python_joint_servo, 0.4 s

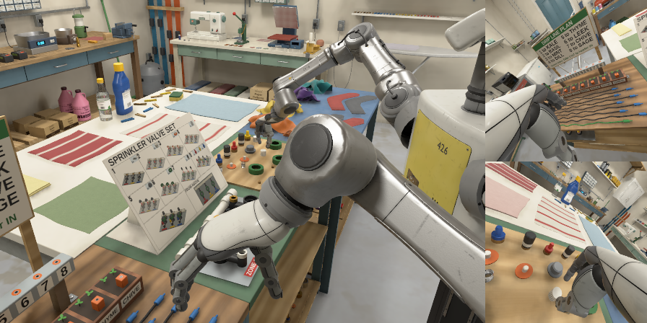R joints 45 110 -83 92 -115 33 -102, 416 -734 906, 1 0 -100, 55 -83 1, 20, tips 14 25 134, 16 76 135, 7 47 80, -11 43 72. L joints 57 86 -32 133 76 -84 61, 560 333 1179, 0 0 -100, -100 0 0, 104, tips 9 10 133, 25 -112 135, 7 -113 135, -11 -113 131. Torso joints 731. Base. Camera 560 716 1567, -4 -89 -46, -100 4 1
right.servo_j([0.782, 1.923, -1.451, 1.607, -2.001, 0.585, -1.782])
right.gripper.move(0.020)
right.move_thumb(0.014, 0.025, 0.134)
right.move_index(0.016, 0.076, 0.135)
right.move_middle(0.007, 0.047, 0.080)
right.move_ring(-0.011, 0.043, 0.072)
left.servo_j([0.988, 1.508, -0.564, 2.316, 1.320, -1.462, 1.069])
left.gripper.move(0.104)
left.move_thumb(0.009, 0.010, 0.133)
left.move_index(0.025, -0.112, 0.135)
left.move_middle(0.007, -0.113, 0.135)
left.move_ring(-0.011, -0.113, 0.131)
torso.move(0.731)
base.move(0.000, 0.000, 0.000)

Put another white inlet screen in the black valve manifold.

right.servo_j([0.773, 1.904, -1.453, 1.600, -2.022, 0.588, -1.759])
right.move_thumb(0.015, 0.026, 0.134)
right.move_index(0.016, 0.075, 0.135)
left.servo_j([0.989, 1.507, -0.565, 2.316, 1.320, -1.462, 1.069])
